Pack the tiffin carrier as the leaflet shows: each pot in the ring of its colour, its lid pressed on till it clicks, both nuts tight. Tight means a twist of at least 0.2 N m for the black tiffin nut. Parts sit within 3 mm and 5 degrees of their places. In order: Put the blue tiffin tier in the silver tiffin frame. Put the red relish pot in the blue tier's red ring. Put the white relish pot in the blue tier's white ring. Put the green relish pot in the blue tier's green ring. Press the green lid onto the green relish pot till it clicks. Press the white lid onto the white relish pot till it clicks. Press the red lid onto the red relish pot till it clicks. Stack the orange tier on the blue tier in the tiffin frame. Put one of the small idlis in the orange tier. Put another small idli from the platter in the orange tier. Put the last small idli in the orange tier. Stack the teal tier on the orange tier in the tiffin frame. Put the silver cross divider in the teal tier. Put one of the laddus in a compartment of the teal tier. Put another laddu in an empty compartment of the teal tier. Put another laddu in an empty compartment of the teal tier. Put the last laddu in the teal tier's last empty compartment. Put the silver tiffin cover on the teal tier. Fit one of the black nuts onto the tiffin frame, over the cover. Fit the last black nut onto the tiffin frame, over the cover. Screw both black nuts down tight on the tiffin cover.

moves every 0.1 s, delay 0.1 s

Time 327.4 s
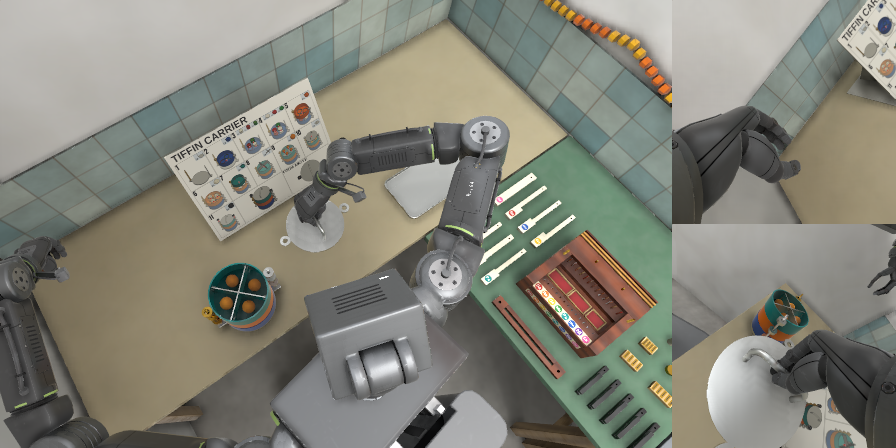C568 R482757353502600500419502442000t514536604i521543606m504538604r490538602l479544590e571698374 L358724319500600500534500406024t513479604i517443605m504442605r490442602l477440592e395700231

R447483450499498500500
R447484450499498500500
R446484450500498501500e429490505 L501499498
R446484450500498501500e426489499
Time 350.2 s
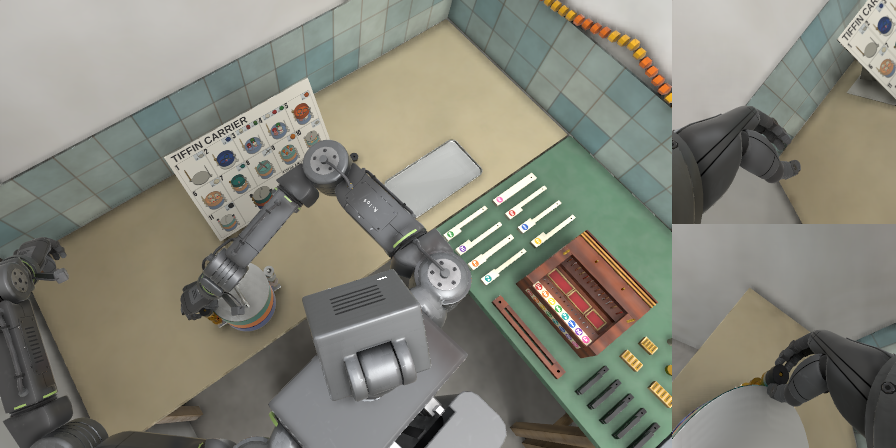C568 R424765302501600501407501464026t514520604i521558606m506559605r491536547l482536543e498701360 L358724318500600500534500406024t513479604i517443605m504442605r490442602l477440592e395700231

Rt499493500i499507500m500507500r500498503l500498504
Rr500499505l500499503
Rl501499504
Rr500500502l501499503
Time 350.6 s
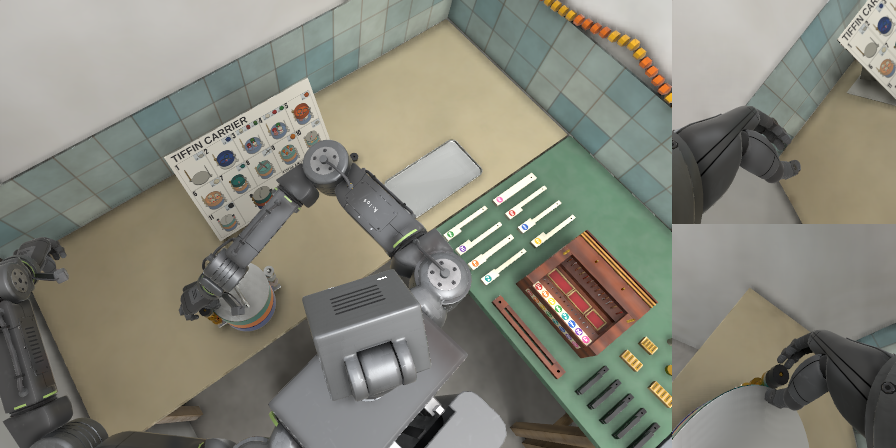C568 R424765302501600501407501464039t513514604i520565606m506565605r491534551l482534547e498701360 L358724318500600500534500406024t513479604i517443605m504442605r490442602l477440592e395700231

Rr500500502
Rl500499502
R502494500r500500502
R502487500l500500501
R502474501r500500502
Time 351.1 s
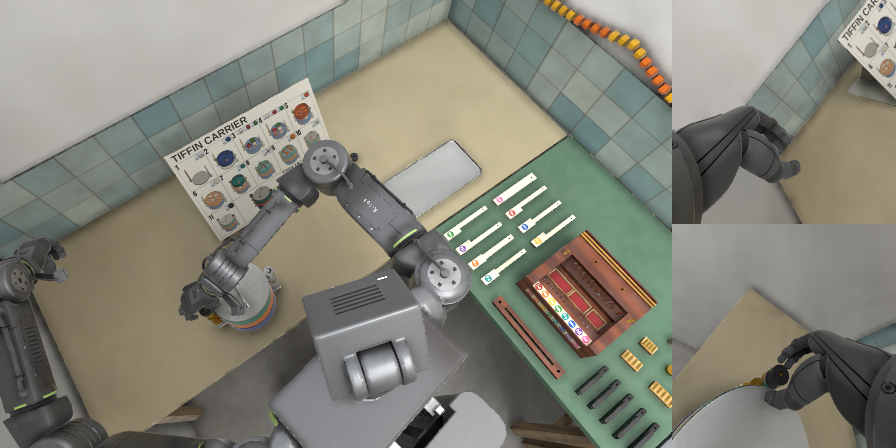C568 R424764302501600501407501464040t513513604i520565606m506565605r491534554l482532550e498700360 L358724318500600500534500406024t513479604i517443605m504442605r490442602l477440592e395700231

R504462504500501500500
R511453514500504500500e517469512
R520451525500507500500e527469517
R530461539500511500500e540474523
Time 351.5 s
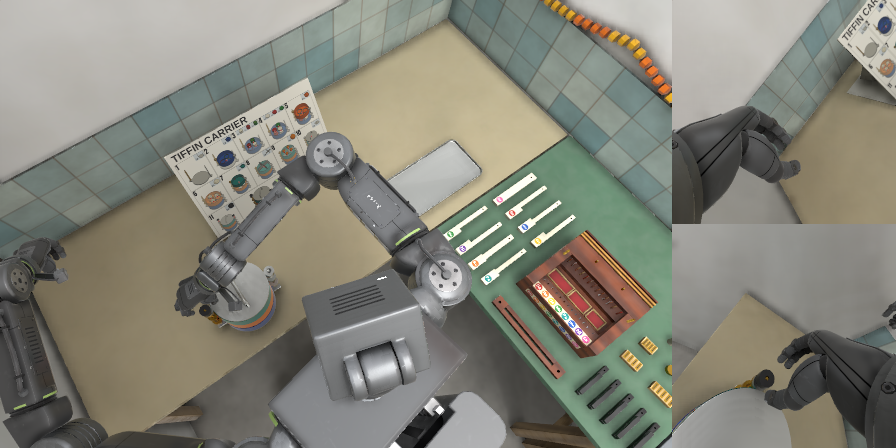C568 R425752305501600501406501466040t513513604i520565606m506565605r491534555l482533550e503691364 L358724318501600500534500406024t513479604i517443605m504442605r490442602l477440592e395700231

R537474549500513500500e551483527
R542488555500515500500e556491526
R544495558500516500500
R544498559500517499500
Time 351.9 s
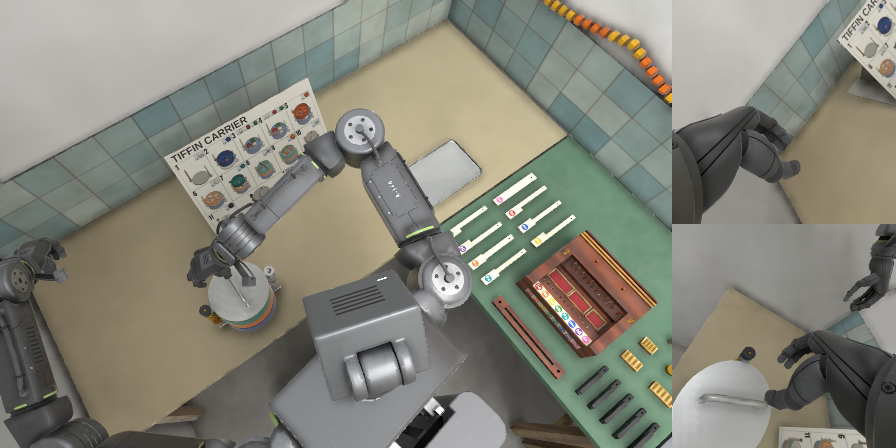C568 R436744320500600500402500480040t513513604i520565606m506565605r491534555l482533550e520687372 L358724318500600500534500406024t513479604i517443605m504442605r490442602l477440592e395700231

R544499559500517499500
R544500559500517499500
R544500559500516499500e563503507
R544500559500516499500e561501502
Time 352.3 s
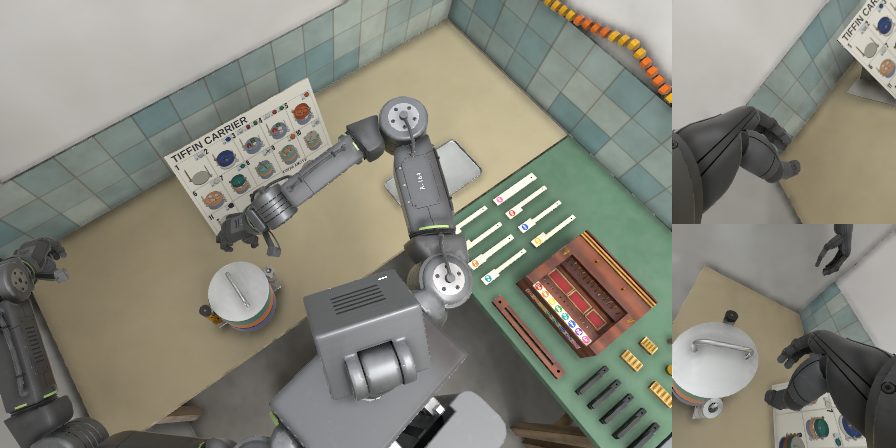C568 R450744340500600500400500499040t513513604i520565606m506565605r491534555l482533550e541688377 L358724318500600500534500406024t513479604i517443605m504442605r490442602l477440592e395700231

R544500558501516499500
R544500559501517500500
R544500559501517500500
R544500559500517500500
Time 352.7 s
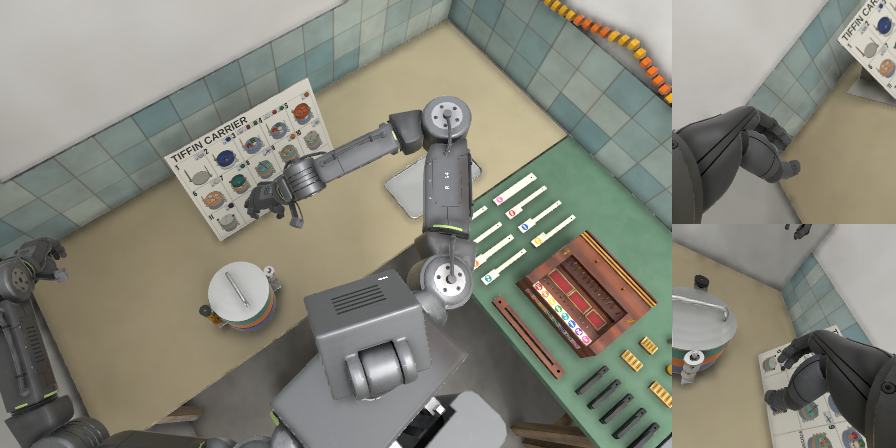C568 R464743359500600500401500517040t513513604i520565606m506565605r491534555l482533550e561690376 L358724318500600500534500406024t513479604i517443605m504442605r490442602l477440592e395700231

R544500558500517499500
R544500558500517499500e543504486
R544500558501517499500
R543499558501516500500
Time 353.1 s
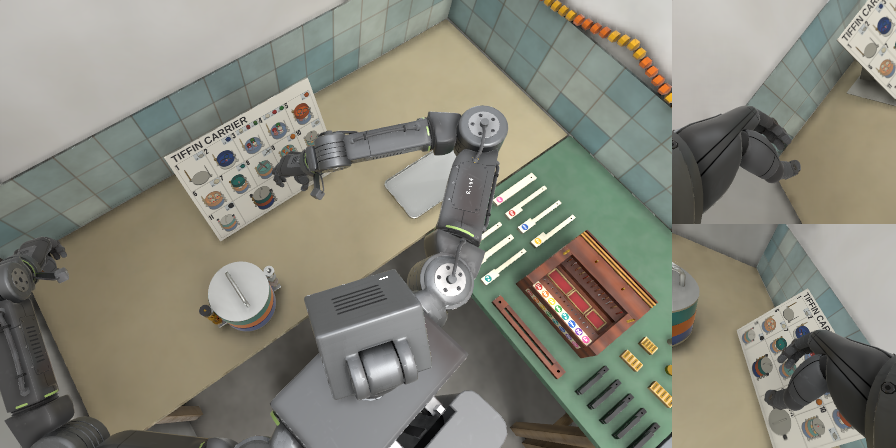C568 R478744378500600500406500535040t513513604i520565606m506565605r491534555l482533550e576692371 L358724318500600500534500406024t513479604i517443605m504442605r490442602l477440592e395701231

R543499558501516500500
R543499558500516500500
R543501558500517499500
R543504557501517499500
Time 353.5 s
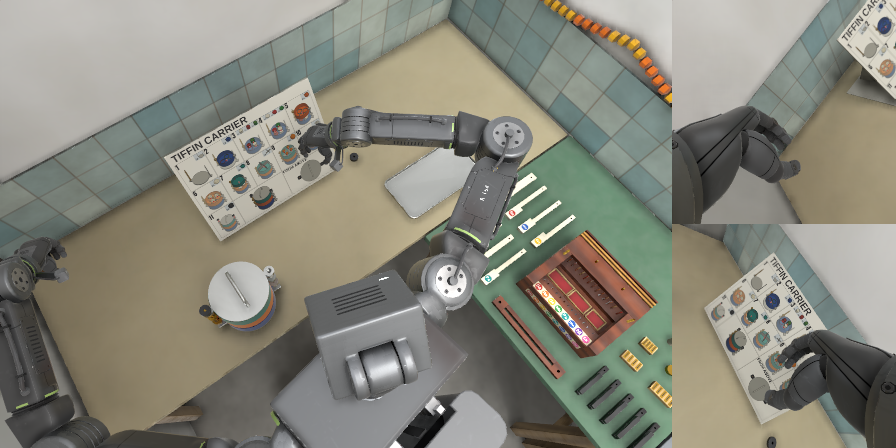C568 R491743398500600500414500552040t513513604i520565606m506565605r491534555l482533550e585695367 L358724318500600500534500406024t513479604i517443605m504442605r490442602l477440592e395701231

R542509555501516499500
R539518552501515500500
R536527548501514500500e501502499
R530538541501512500500e496502503
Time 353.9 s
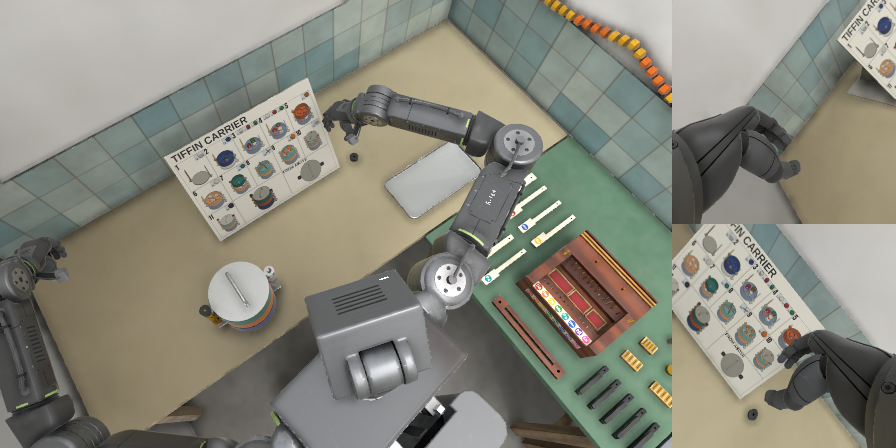C568 R505747416500600500425500566040t513513604i520565606m506565605r491534555l482533550e589696365 L358724318500600500534500406024t513479604i517443605m504442605r490442602l477440592e395701231

R525546533501510500500
R518553524501507500500
R513557516501505500500
R508559509
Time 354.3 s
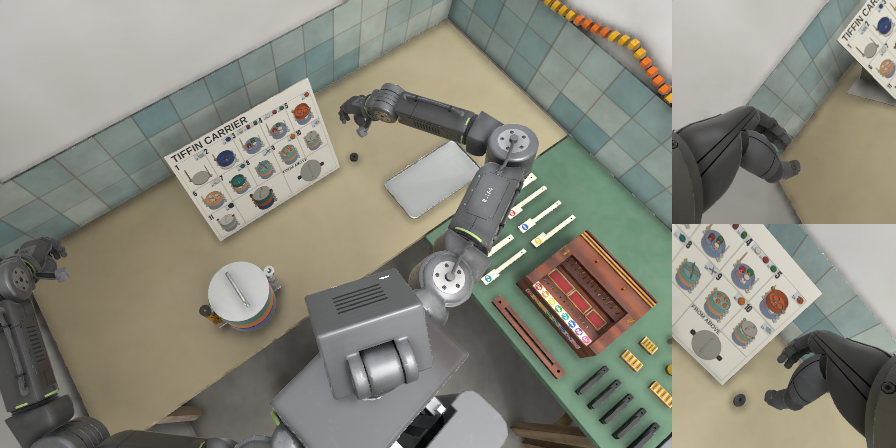C568 R512762427500600500433500574040t513513604i520565606m506565605r491534555l482533550e586698367 L358724319500600500534500406024t513479604i517443605m504442605r490442602l477440592e395700231

R504560504
R501560501
R500558499e475515511
R499550498e474514511
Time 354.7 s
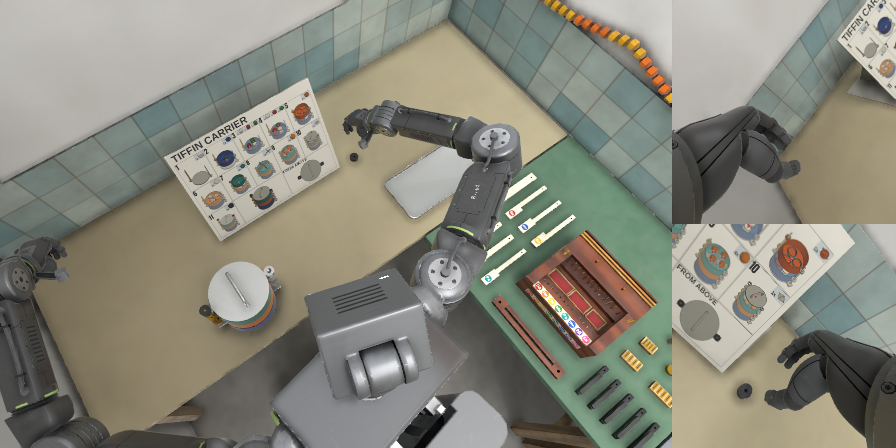C568 R514782429500600500434500575040t513513604i520565606m506565605r491534555l482533550e579703370 L358724319500600500534500406024t513479604i517443605m504442605r490442602l477440592e395700231

R499539498
R499523498
R500511498
hold
